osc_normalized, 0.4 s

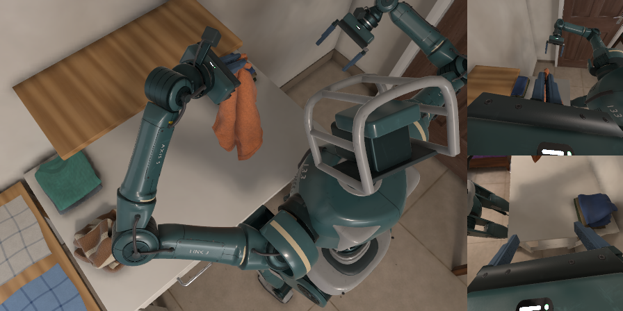R 355 -355 1041, 13 74 -66, 98 1 21, 110. L 357 66 1331, 13 -88 -46, -97 -1 -26, 5. Base. Camera 4 403 1891, 32 -30 -90, -67 -74 1

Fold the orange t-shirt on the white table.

[0.000, 0.000, 0.000, 0.000, 0.000, 0.000, -1.00, 0.000, 0.000, 0.000, 0.000, 0.000, 0.000, 0.88, 0.000, 0.000, 0.000]
